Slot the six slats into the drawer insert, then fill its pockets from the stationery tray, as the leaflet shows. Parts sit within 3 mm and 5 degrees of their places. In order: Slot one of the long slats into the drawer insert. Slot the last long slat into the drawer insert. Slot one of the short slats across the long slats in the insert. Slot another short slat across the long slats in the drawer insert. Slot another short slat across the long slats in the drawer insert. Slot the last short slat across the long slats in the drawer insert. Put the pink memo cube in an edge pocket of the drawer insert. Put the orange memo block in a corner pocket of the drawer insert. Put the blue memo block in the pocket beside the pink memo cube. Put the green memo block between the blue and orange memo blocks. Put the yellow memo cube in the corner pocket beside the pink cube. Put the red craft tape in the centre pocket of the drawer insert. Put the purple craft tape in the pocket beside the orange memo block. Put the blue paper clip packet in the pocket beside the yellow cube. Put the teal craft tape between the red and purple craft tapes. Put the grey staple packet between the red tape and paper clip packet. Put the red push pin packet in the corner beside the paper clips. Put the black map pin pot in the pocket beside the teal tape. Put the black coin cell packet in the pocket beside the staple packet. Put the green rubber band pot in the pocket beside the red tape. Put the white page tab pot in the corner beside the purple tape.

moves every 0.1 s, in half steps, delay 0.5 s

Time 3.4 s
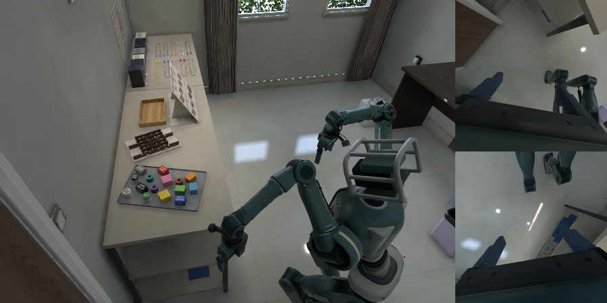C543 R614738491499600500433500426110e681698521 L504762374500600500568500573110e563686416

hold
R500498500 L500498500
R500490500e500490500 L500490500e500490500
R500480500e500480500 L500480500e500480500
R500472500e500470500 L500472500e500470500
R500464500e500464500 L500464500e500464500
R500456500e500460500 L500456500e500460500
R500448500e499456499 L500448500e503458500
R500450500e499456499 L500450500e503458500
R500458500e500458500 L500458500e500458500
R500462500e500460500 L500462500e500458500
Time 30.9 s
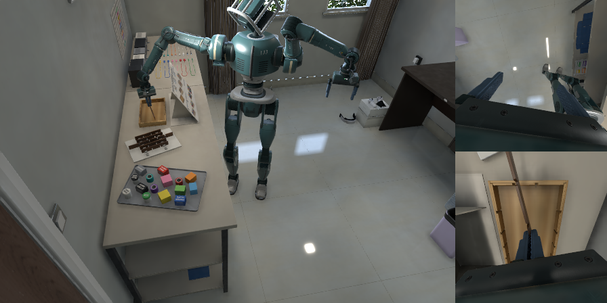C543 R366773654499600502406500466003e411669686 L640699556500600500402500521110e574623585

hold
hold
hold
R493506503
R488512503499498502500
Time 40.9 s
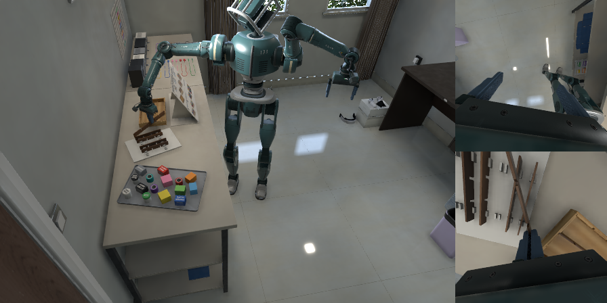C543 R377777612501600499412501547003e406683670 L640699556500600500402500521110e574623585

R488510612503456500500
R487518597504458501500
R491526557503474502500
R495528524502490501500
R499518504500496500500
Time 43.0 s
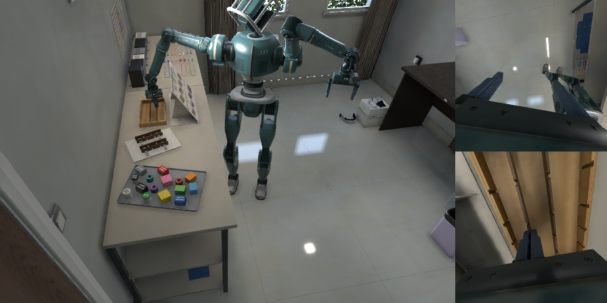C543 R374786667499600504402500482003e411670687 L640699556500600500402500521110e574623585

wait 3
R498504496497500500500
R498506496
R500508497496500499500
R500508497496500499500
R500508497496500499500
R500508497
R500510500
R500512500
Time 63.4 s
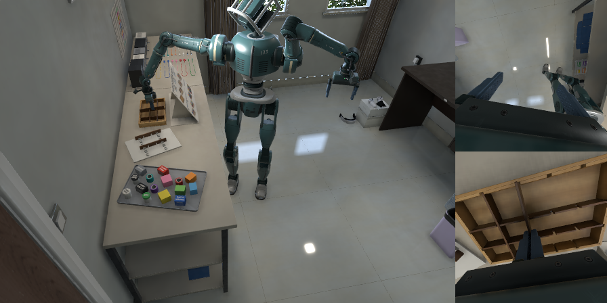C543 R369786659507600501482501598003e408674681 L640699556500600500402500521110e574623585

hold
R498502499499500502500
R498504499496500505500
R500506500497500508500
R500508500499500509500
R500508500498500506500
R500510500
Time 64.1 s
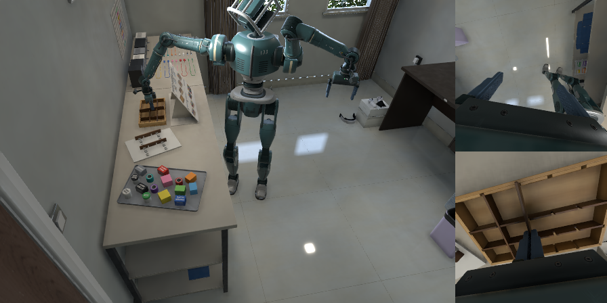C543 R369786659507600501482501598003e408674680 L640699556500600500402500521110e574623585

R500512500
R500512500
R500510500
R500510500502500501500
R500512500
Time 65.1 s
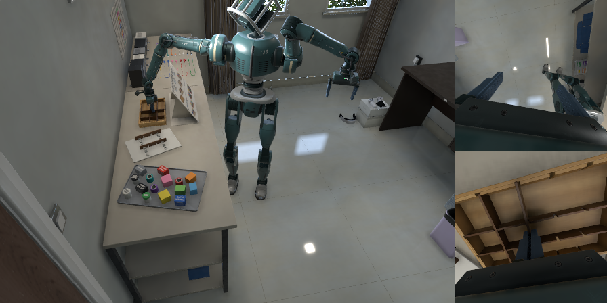C543 R369791659500600499482501598003e408676679 L640699556500600500402500521110e574623585

hold
R500502500500500500510
hold
hold
hold
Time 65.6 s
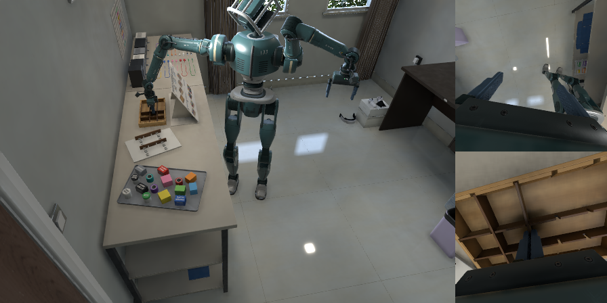C543 R369794659500600499482501598003e407678678 L640699556500600500402500521110e574623585

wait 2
R500480500
R500458500
R501436496
R501426481498496499500
R501444444498490499500
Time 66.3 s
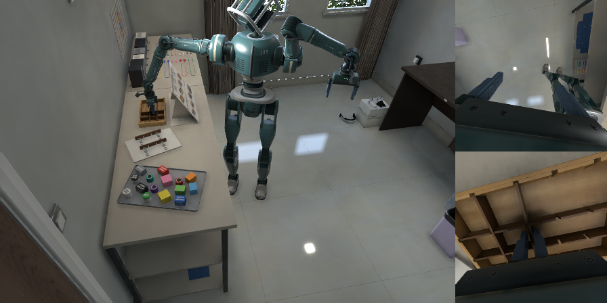C543 R369794659500600499482501598013e407678678 L640699556500600500402500521110e574623585

R502472405500486500500
R503494386500484500500
R502502381500482500500
R501502382500482500500
R504502382500482500500
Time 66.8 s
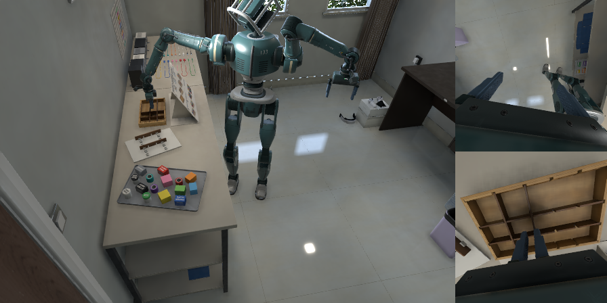C543 R369779656500600499480501598013e410669683 L640699556500600500402500521110e574623585

R504502382500482500500
R501504385500482500500
R502514401499486502500
R504526419499488502500e502546432
R501532454500492500500
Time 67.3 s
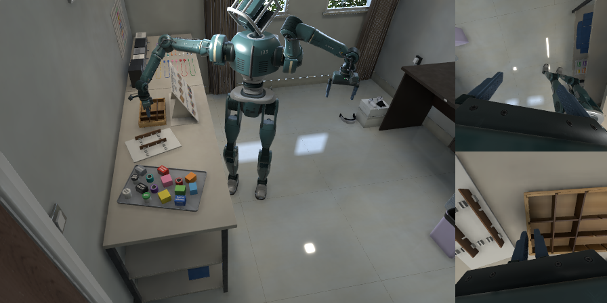C543 R370778625501600499464501593013e407678675 L640699556500600500402500521110e574623585

R498528482
R498518499
hold
hold
R502500501
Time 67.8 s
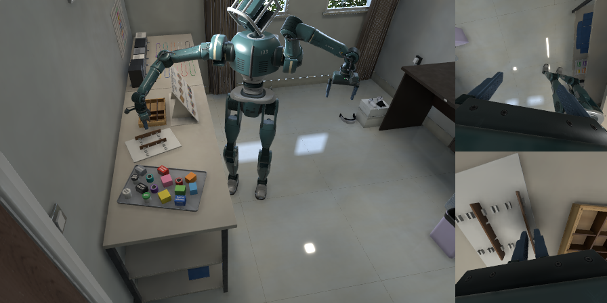C543 R370782598501600499452501588013e406694658 L640699556500600500402500521110e574623585

hold
hold
hold
R501514498
R502526497500498500500
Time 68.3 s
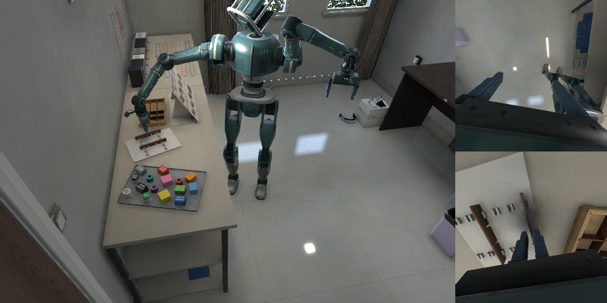C543 R370785598501600499451501587013e406697654 L640699556500600500402500521110e574623585

R501530498
R500528500
R500524500
R501518498
R500510500
hold
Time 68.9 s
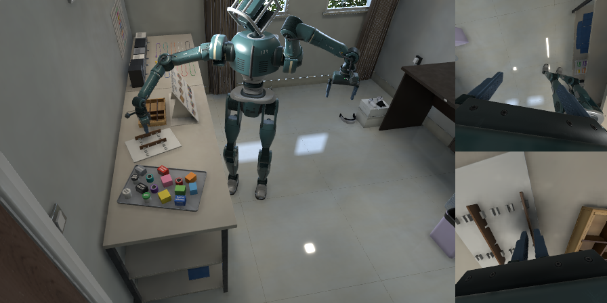C543 R371787597501600499451501587013e407698653 L640699556500600500402500521110e574623585

hold
R500498500497500500487
hold
R500500500500500500500
hold
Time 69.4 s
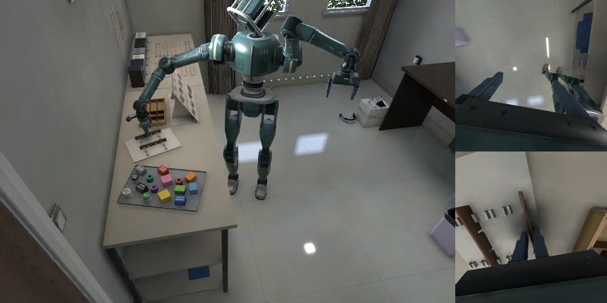C543 R371793597501600499451501587013e408701651 L640699556500600500402500521110e574623585

hold
hold
R500482500
R500460500
R500438500500496500500
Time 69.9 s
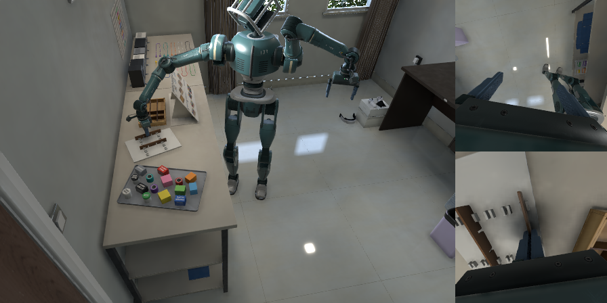C543 R371793597501600498451502587004e407701652 L640699556500600500402500521110e574623585

R500428507500488500500
R501440526501460498500
R502464546501430498500
R500486554500416497500
R501496557500412497500
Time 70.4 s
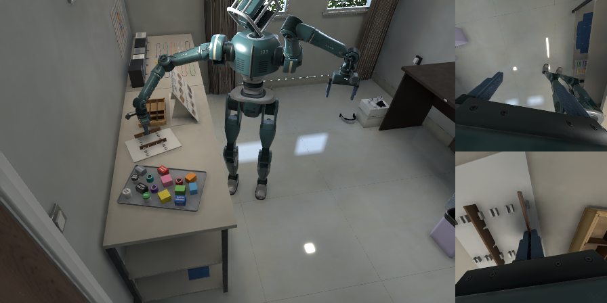C543 R371787597501600499450502587003e407699653 L640699556500600500402500521110e574623585

R501500557501410498500
R501500557500410500500
R501502557500410500500
R501500557501410498500
R501500557500410497500
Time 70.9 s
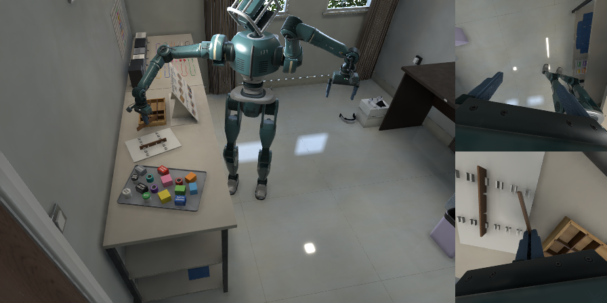C543 R371776607502600499412502548003e405689664 L640699556500600500402500521110e574623585

R501500557500410497500
R502500556500412500500
R501500557500410500500
R501500557500410497500e510478527
R500500554498410499500e510482527
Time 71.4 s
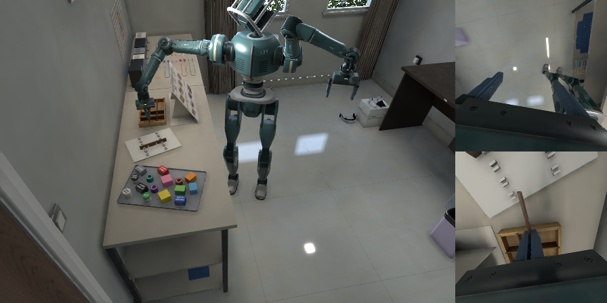C543 R371776623501600501406502466003e406681673 L640699556500600500402500521110e574623585

R500500554498410499500
R500502554498414499500
R500510537498438499500
R500516520500464500500
R500512507
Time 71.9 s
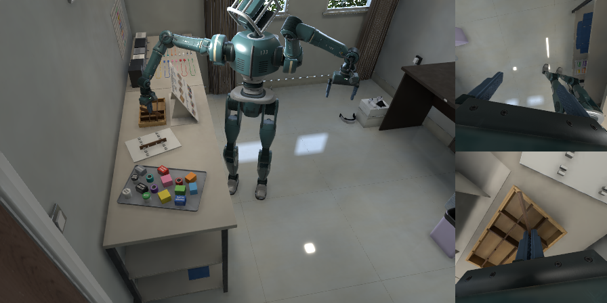C543 R371776638500600501463501407003e408673679 L640699556500600500402500521110e574623585

R500506503500496500500
hold
hold
B499500500
B491496498
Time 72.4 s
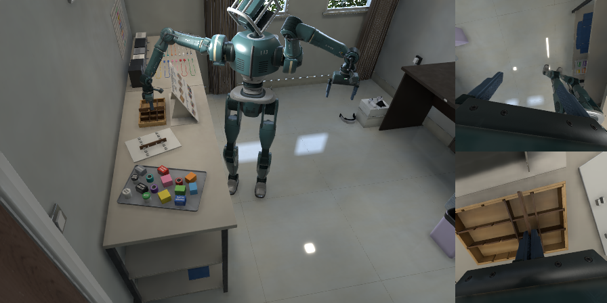C543 R371779648500600500519500402003e410670683 L640699556500600500402500521110e574623585

B478489495
B467483493
B462481493
B467483494
B479489496
R501498496
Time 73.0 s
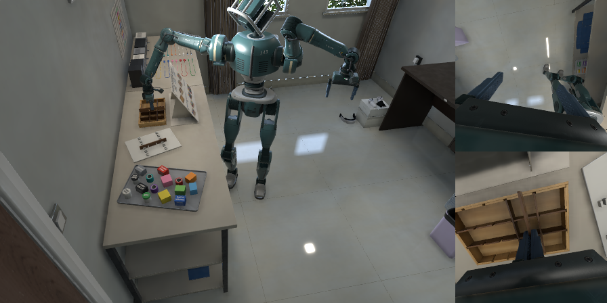C543 R371779650500600500520500402003e410670685 L640700556500600501402499521110e574623587

hold
hold
hold
hold
hold
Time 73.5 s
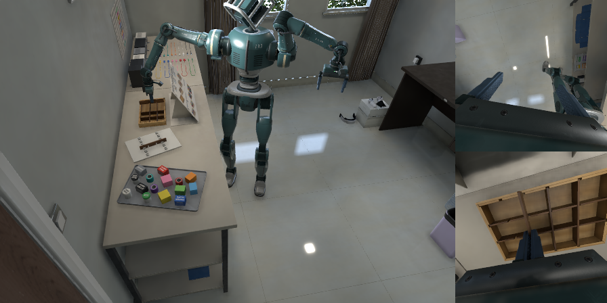C543 R366779673500600499518499402003e406670706 L633699574500600500403500523110e567623604

hold
hold
hold
hold
hold
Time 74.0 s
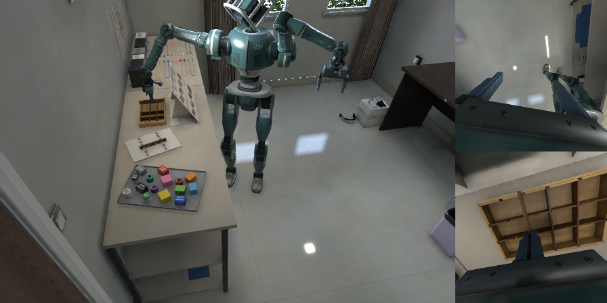C543 R366779672500600500517500402003e406670706 L633699573500600500403500523110e567623604

hold
R497510498498500506500
R495518497497498512500
R497520498498498511500
R498518499
R500512500
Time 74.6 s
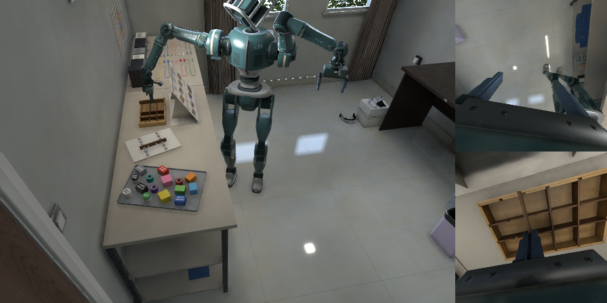C543 R366779672500600500517500402003e406670706 L633699573500600500403500523110e567623604

hold
hold
hold
hold
R500504500
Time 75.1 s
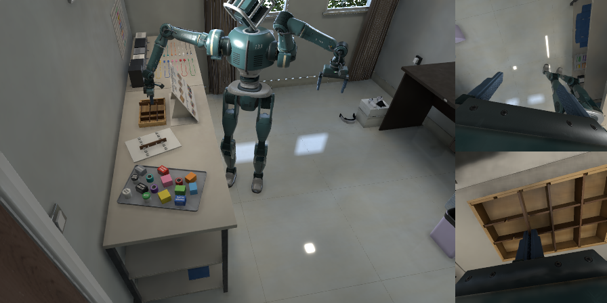C543 R366783671494600498518499402003e405671705 L633699573500600500403500523110e567623604

R500508500499500502500
R500512500
R502510501
R502508501
R503504499
R503502499
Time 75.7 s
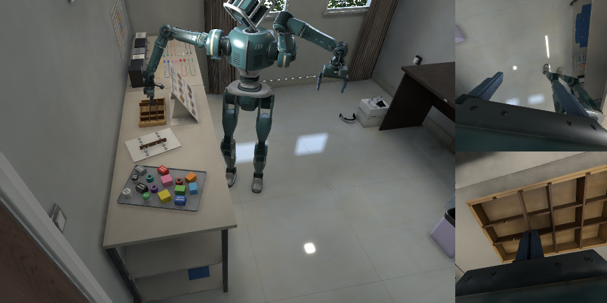C543 R366784671494600498518499402003e405672704 L633699573500600500403500523110e567623604

R504500501
hold
R502500501501500498500
hold
hold
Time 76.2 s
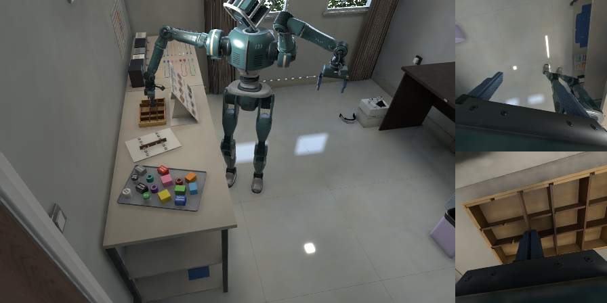C543 R366786671493600498518499402003e404673703 L633699573500600500403500523110e567623604

hold
R502502501499500497500
R502504501503500492500
R500506500502500489500
R500508500501500491500
R500508500502500494500
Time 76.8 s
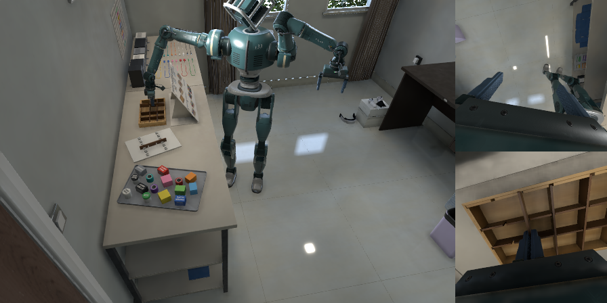C543 R366786672493600498518499402003e404673703 L633699573500600500403500523110e567623604

R500510500
R500512500
R500512500
R500510500
R500510500
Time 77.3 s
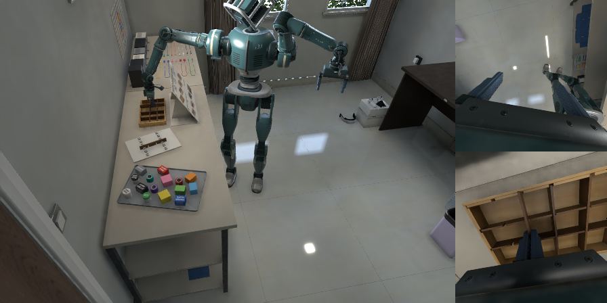C543 R366788672499600499518499402003e404675702 L633699573500600500403500523110e567623604

R500512500
R500512500
R500510500
R500510500
hold
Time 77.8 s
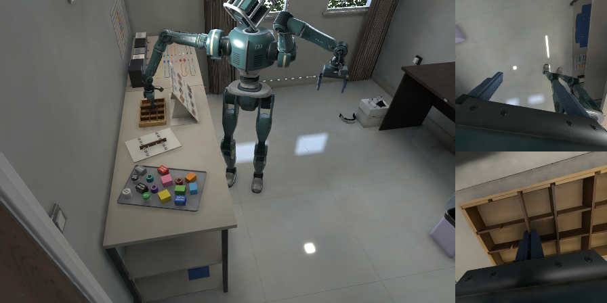C543 R366790672501600500518500402003e403677700 L633699573500600500403500523110e567623604

R500502500
hold
hold
R500500500500500500510
hold
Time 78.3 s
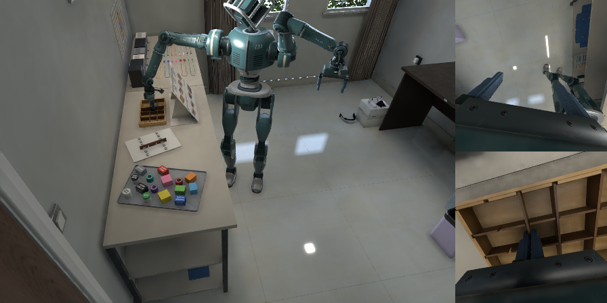C543 R366794671501600500518500402003e403679699 L633699573500600500403500523110e567623604

hold
hold
hold
hold
R500482500
R500460500
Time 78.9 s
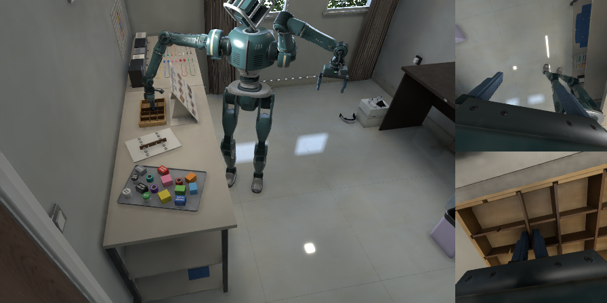C543 R366794671500600500518500402013e403679699 L633699573500600500403500523110e567623604

R499434497
R502422487
R508438450498496499500
R515466411498490499500
R521486388501488498500
R521498384500488500500
R520502383500488500500
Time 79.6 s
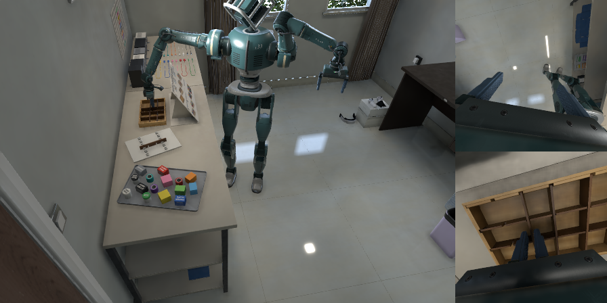C543 R366786671500600500518500402013e404674703 L633699573500600500403500523110e567623604

R519502384500490500500
R520502383500490500500
R520502383499488502500
R520502383499488502500
R520502385500488500500e505546411
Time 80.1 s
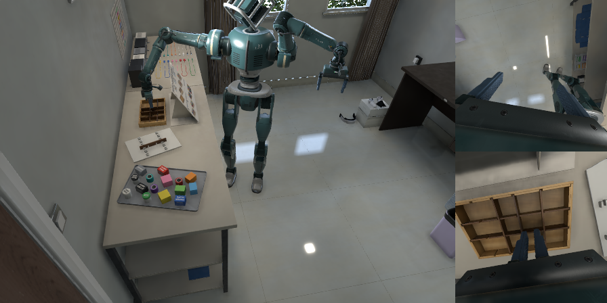C543 R370776648501600499526499403013e403676699 L633699573500600500403500523110e567623604

R520502385500488500500
R520500383499488502500
R520502383499488502500
R519502387499490502500
R518516403499492502500
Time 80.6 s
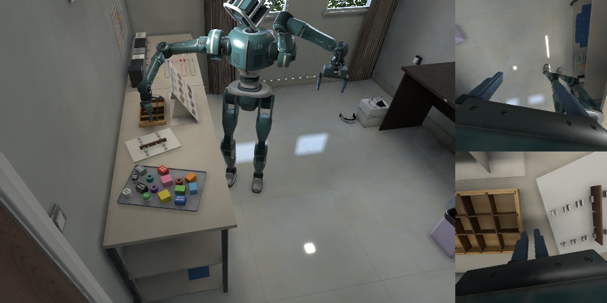C543 R376776616501600500536499407013e401693681 L633699573500600500403500523110e567623604

R512530426499492502500
R505536460
R500532486
R497520501
hold
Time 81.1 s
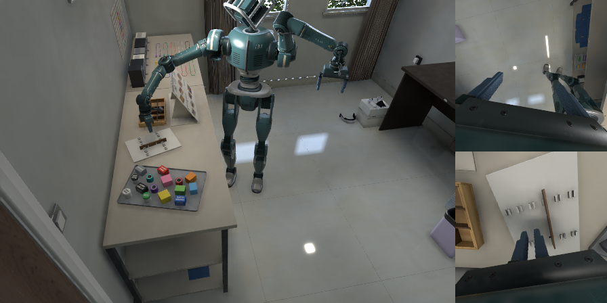C543 R381777585501600500546499411013e408703652 L633699573500600500403500523110e567623604

hold
hold
hold
R499512502
R498526503497500501500
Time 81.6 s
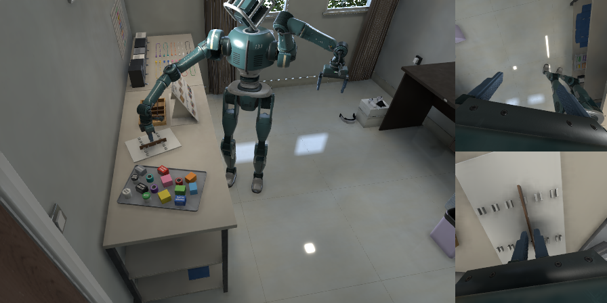C543 R383784575501600500549499413013e416707638 L633699573500600500403500523110e567623604

R501530503
R501528503
R500524500
R500518500
R500510500
hold
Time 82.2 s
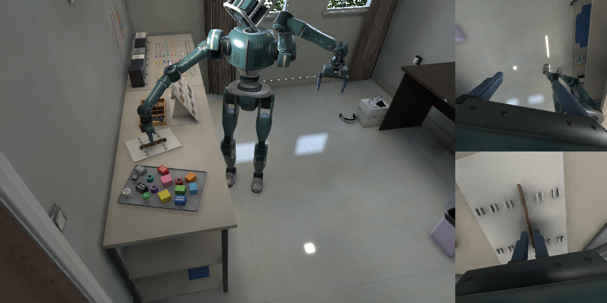C543 R383787575500600499549499413013e417709638 L633699573500600500403500523110e567623604

hold
R500500500500500500487
hold
hold
hold
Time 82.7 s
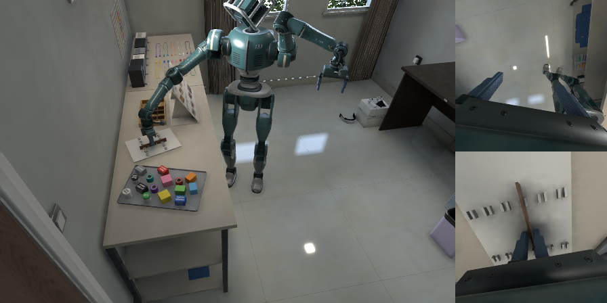C543 R383793575500600498549498413013e420711636 L633699573500600500403500523110e567623604

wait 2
R501480498
R500458500
R498430506500504500500
R497418515500514500500
R491440549500544500500
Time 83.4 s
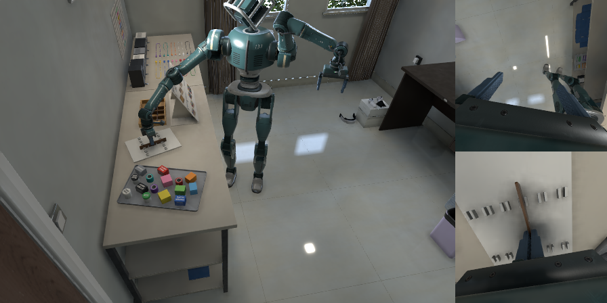C543 R383793575500600498549498413003e420711636 L633699573500600500403500523110e567623604

R485470582500576500500
R483490600499590497500
R483498602499592497500
R483502600500592500500
R482502601500592500500
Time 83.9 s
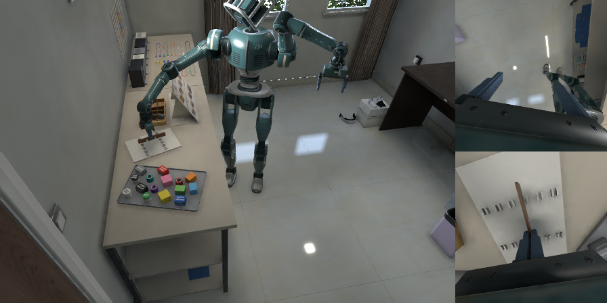C543 R382779577500600498545498411003e412705644 L633699573500600500403500523110e567623604

R482502601501592498500
R482502601501592498500
R483500600500592500500
R484500601500592500500
R484500601500592500500
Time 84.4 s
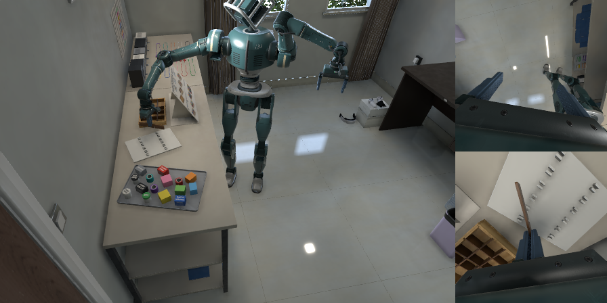C543 R378775602498600498467498406003e402698670 L633699573500600500403500523110e567623604

R482502601500592500500
R482502601500592500500
R482500601503592499500e513458541
R484500601503592499500e514464536
R484500601501592498500
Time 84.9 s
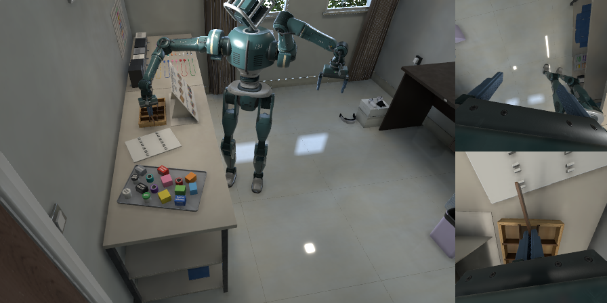C543 R373775629498600500406498465003e401686690 L633699573500600500403500523110e567623604

R484500601502592497500
R484502598503590495500
R486512592503582495500
R489522577501570496500
R492530548499544497500
